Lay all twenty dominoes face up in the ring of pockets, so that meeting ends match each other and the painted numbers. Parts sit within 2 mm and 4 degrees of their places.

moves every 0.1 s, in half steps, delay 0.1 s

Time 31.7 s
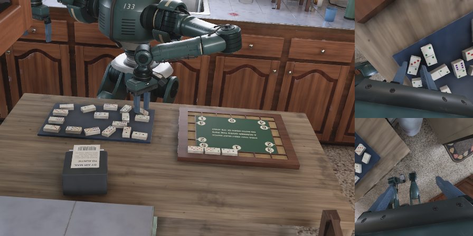C530 R372647648500600500412500548110e330604710 L477694596499600501432500427035e550621604

hold
hold
hold
L500498500
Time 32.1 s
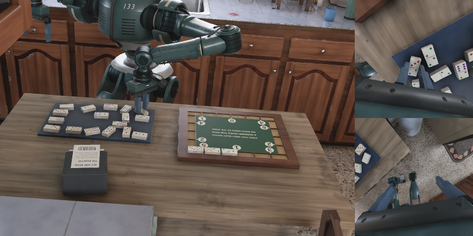C530 R372647648500600500412500548110e330604710 L477695596499600501432500427024e550621603

L502484498
L506468494500502500500
L515460483500508498500
L530462468498516498500
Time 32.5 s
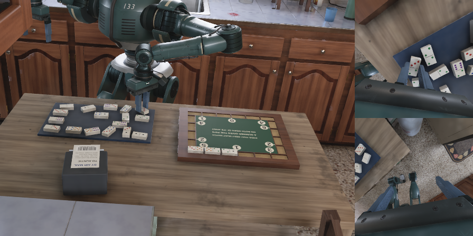C530 R372647648500600500412500548110e330604710 L477692596499600501431500427024e551621604

L549472447500526498500
L563480430500534498500
L573490419500540498500
L580496410498544498500
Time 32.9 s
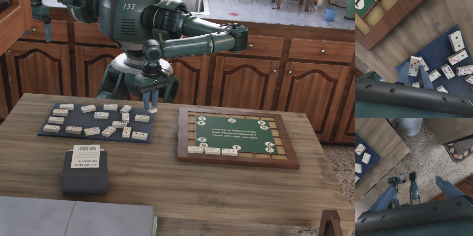C530 R372647648500600500412500548110e330604710 L487685585501600500420501441024e558622610

L582500408498544496500
L582502410498544496500
L580506410498544496500e500498502
L578508413500542496500e496492496
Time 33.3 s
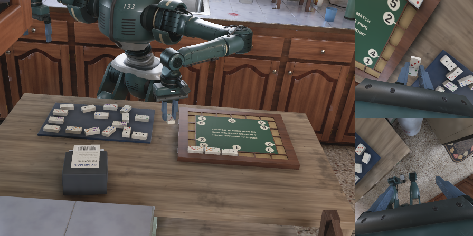C530 R372647648500600500412500548110e330604710 L505685566503600499405502469024e562625614

L565512425500538496500
L554516438498532498500
L537516457498522498500
L520512475498512498500
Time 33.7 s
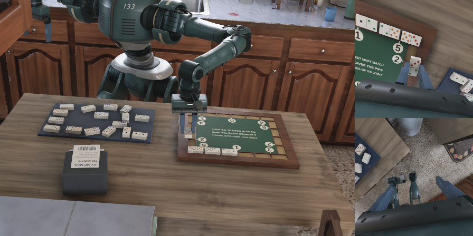C530 R372647648500600500412500548110e330604710 L520687550504600499400504496024e560624612

L509508487
L502504496500502500500
hold
hold
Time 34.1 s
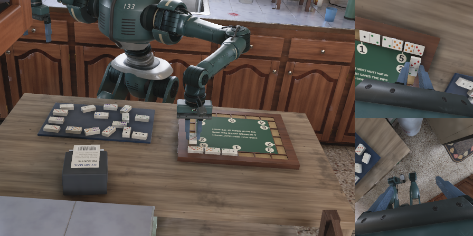C530 R372647648500600500412500548110e330604710 L523689546505600498400505502024e560624611

hold
L498506500
L498514500
L498516500
L498514500
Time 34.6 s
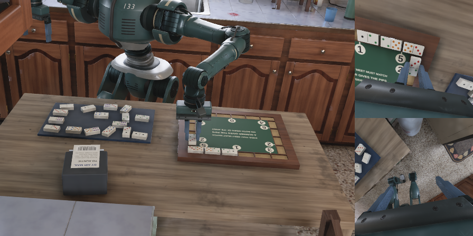C530 R372647648500600500412500548110e330604710 L523691546505600498400505502024e559624611

L498510502
L498506502
L500504502502500504500
L500504500505500508500
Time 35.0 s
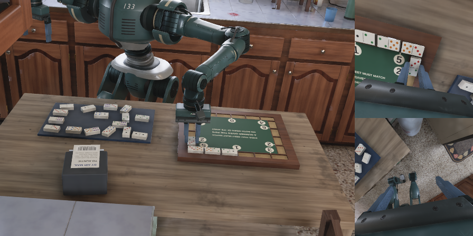C530 R372647648500600500412500548110e330604710 L523693547505600498400505502024e559625611

L500504500504500506500
hold
hold
L500500500500500500511
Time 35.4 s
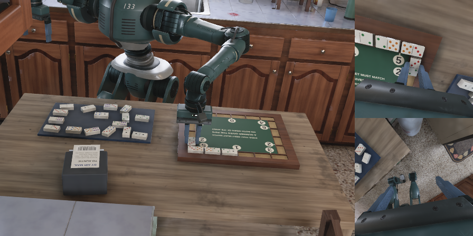C530 R372647648500600500412500548110e330604710 L523693547501600500400501502024e559625611

hold
hold
hold
L500492500
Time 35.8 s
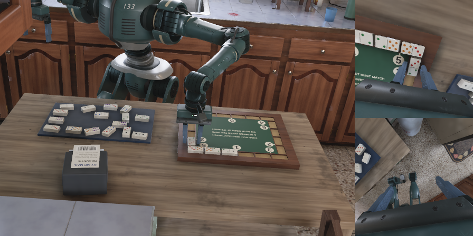C530 R372647648500600500412500548110e330604710 L523693547501600500400501502035e559625611

L498478502500498500500
L489468511500488500500
L474466524500474500500
L453472541500454500500
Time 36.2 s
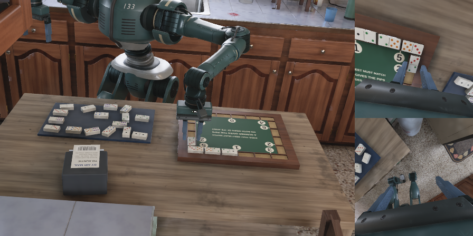C530 R372647648500600500412500548110e330604710 L522689548501600500400501499035e560624612

L432480559500434500500
L419488572500420500500
L413496576500414500500e491490493
L411502580500410500500e483482485
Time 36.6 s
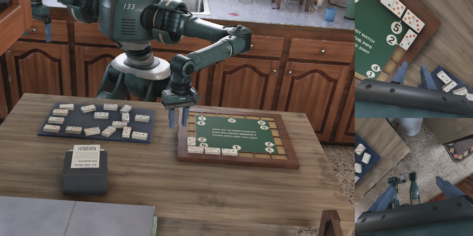C530 R372647648500600500412500548110e330604710 L508685559501600500411501455035e561624613

L409506578500410500500e476484478
L415512576502414502500e468488472
L422518567502422502500
L439520554500436502500
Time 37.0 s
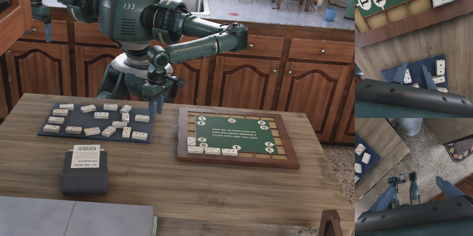C530 R372647648500600500412500548110e330604710 L488686576501600500456500410035e556621608

L458518535500458502500
L475514520500476500500
L489508509500488500500
hold
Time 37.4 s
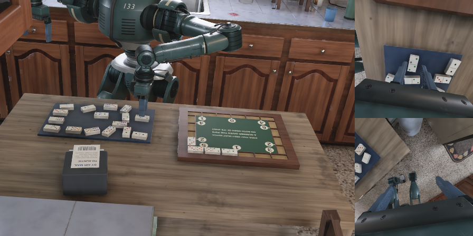C530 R372647648500600500412500548110e330604710 L478690585500600499489499401035e550620603

hold
hold
hold
L502510498502502500500
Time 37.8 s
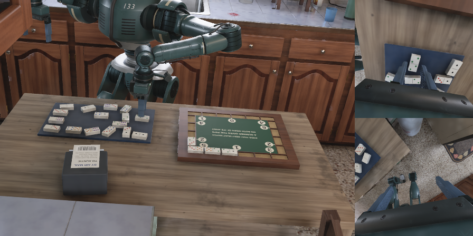C530 R372647648500600500412500548110e330604710 L478690585500600500490500400035e550620603

L502518498
L502520498
L500518500
L500516500
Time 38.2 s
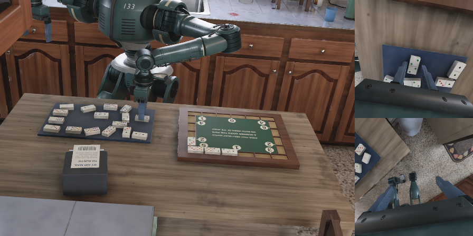C530 R372647648500600500412500548110e330604710 L479693584500600501489501401035e550621603

L500510500500500500480
hold
hold
hold
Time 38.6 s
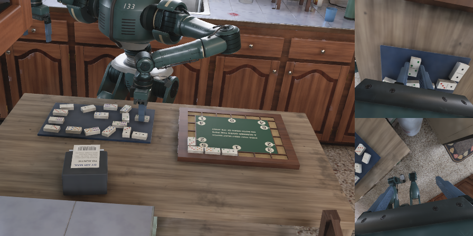C530 R372647648500600500412500548110e330604710 L478695584500600501489501401024e549621603

L500496500
L502482500500502500500
L506468498500506500500
L519460489500518500500
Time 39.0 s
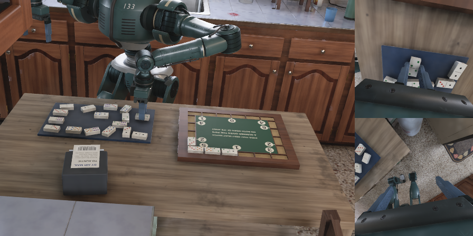C530 R372647648500600500412500548110e330604710 L479693584500600500488500401024e550621603

L535462480500534500500
L558472468500556498500
L577482457500576496500
L589492450500588496500
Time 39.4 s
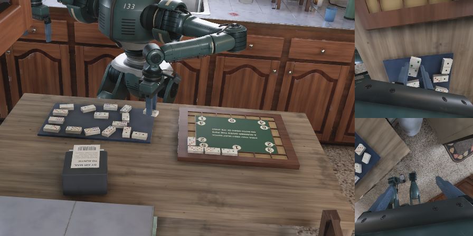C530 R372647648500600500412500548110e330604710 L489686579501600500457501410024e556621608

L597498445500594496500
L597504445500596496500
L595508448500594496500
L583512454500582496500
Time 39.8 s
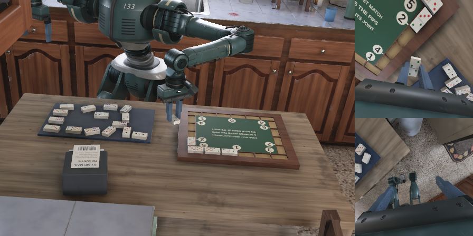C530 R372647648500600500412500548110e330604710 L509685567503600499410503457024e564626616

L566514464500566496500
L544516475500546496500
L527514484500528498500
L511508491500514498500
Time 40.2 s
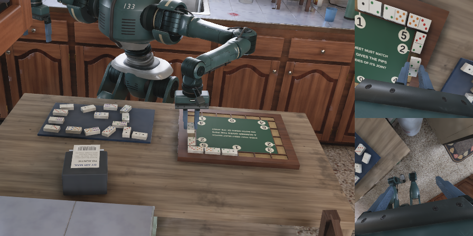C530 R372647648500600500412500548110e330604710 L523689560505600498400505500024e567628620

hold
L498500500500500500500
hold
hold
L500508502
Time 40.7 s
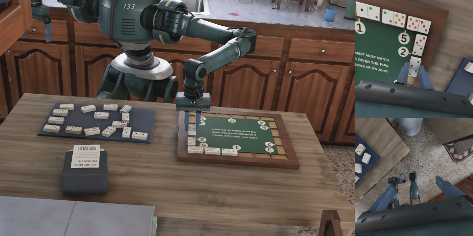C530 R372647648500600500412500548110e330604710 L523689560506600498400506502024e567628620

L500514502500498500500
L500516500
L498514500
L498510502
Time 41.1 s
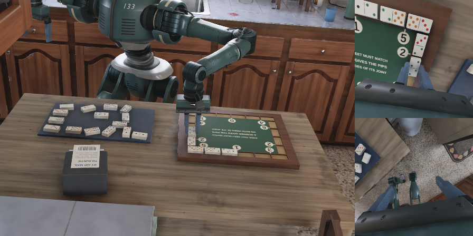C530 R372647648500600500412500548110e330604710 L523692560506600498400506501024e567628620

L498506502
L498506500500500506500
L500506500503500510500
hold
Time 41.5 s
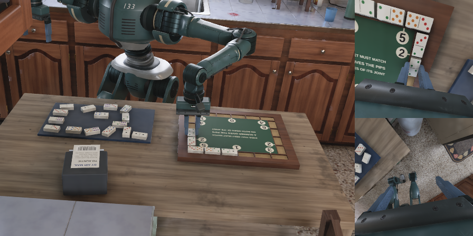C530 R372647648500600500412500548110e330604710 L523694560503600498400503502024e567628620

L500502500
hold
hold
L500502500500500500511
hold
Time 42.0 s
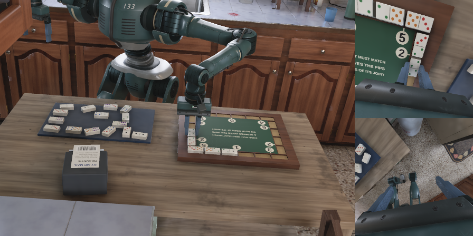C530 R372647648500600500412500548110e330604710 L523694560502600499400502502024e567628621

hold
hold
L498492500
L496476502
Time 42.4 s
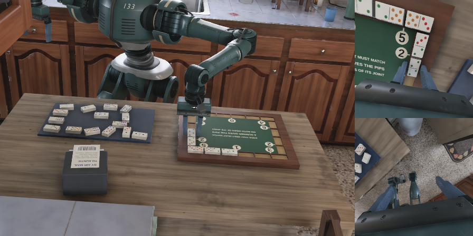C530 R372647648500600500412500548110e330604710 L523694560502600499400502502035e567628621

L487466509500502500500
L471464518500504500500
L450470533502508500500
L425478549502512500500
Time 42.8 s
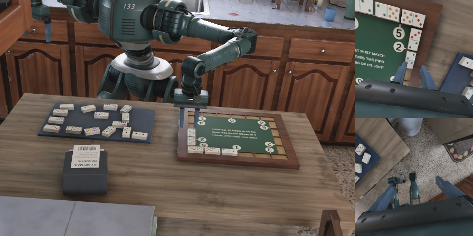C530 R372647648500600500412500548110e330604710 L518687563501600499400501504035e567628621

L408486560500514500500
L398492567500516500500
L394498569502516502500
L390502569502516502500e451474449
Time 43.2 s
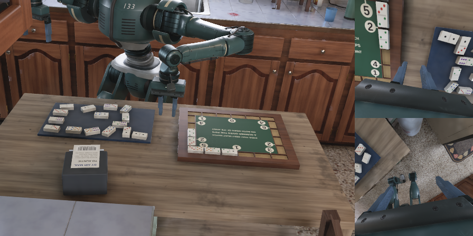C530 R372647648500600500412500548110e330604710 L498684576501600499401501515035e563626616

L392506569502518502500
L396508567500518500500
L406514562502514500500
L419518551502512502500
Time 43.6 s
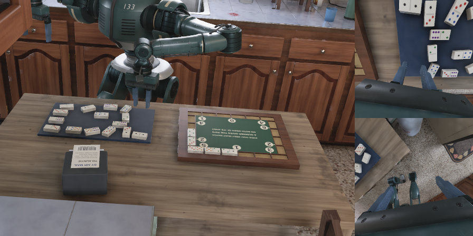C530 R372647648500600500412500548110e330604710 L474686591501600499404501528035e550621604

L440520538500508502500
L462518525500506502500
L479514511
L490506503
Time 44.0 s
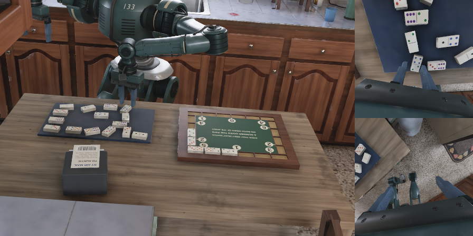C530 R372647648500600500412500548110e330604710 L463690599500600500406500533035e538620596

L498502500
hold
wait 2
L500508500500502500500
L498516502
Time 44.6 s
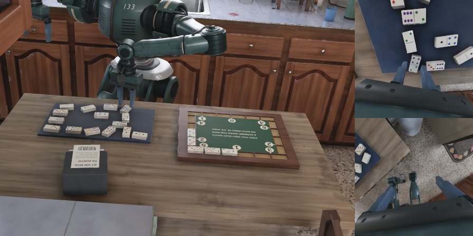C530 R372647648500600500412500548110e330604710 L462690599500600500406500533035e536621595

L498520502
L500518500
L500514500
L500508500500500500480
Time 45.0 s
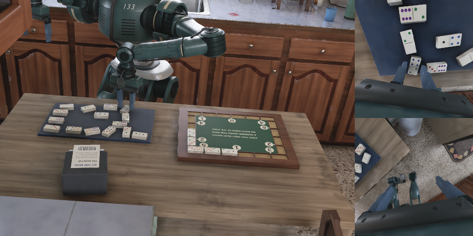C530 R372647648500600500412500548110e330604710 L462694599500600500406500534035e536622595

hold
hold
hold
L500498500
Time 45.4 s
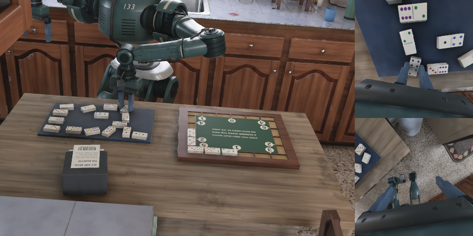C530 R372647648500600500412500548110e330604710 L462695599500600500406500534024e536623595

L502482500
L504466498500506500500
L514460495500518500500e519480511
L525462490500534500500
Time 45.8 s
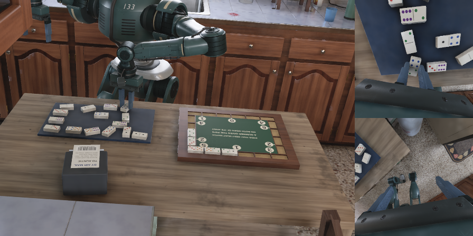C530 R372647648500600500412500548110e330604710 L462691599500600500406500535024e537621595

L539472485500554502500
L553482478502572502500
L562488474502584502500
L568494471500590502500
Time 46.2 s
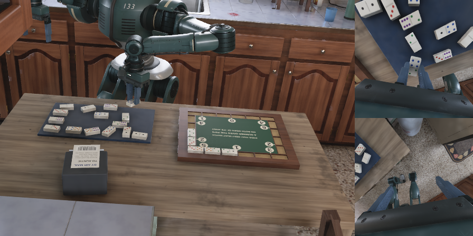C530 R372647648500600500412500548110e330604710 L471685596499600501426499567024e546620601

L568498471498594502500
L568500471498594502500
L568500471498594502500
L570500471498596502500
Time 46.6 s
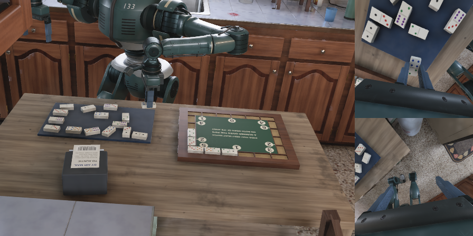C530 R372647648500600500412500548110e330604710 L485684589498600501485499599024e559625611

L568500473498594502500
L566500472498594502500
L566502472498594502500
L568504471498594504500
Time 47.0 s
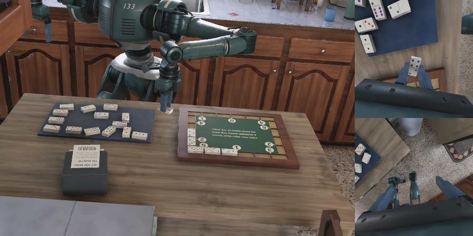C530 R372647648500600500412500548110e330604710 L503684582497600502559501580024e569629623

L568506473496592504500
L564508474496588504500e514512531
L555514476496578502500e509512521
L545516479496564502500e505508516
